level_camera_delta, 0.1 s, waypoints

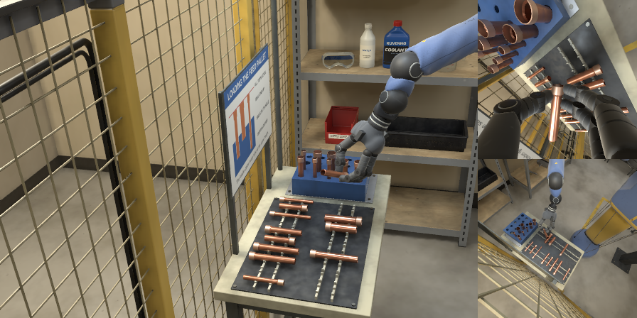R 258 813 1450, -49 87 7, 47 33 -82, 14, tips 0 -19 176, 15 19 178, -15 16 177. Base. Camera 976, -3 46 89, 100 7 0

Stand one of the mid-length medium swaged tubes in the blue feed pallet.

R524481549426575524487t500519492i500484494m500486494 B500500500
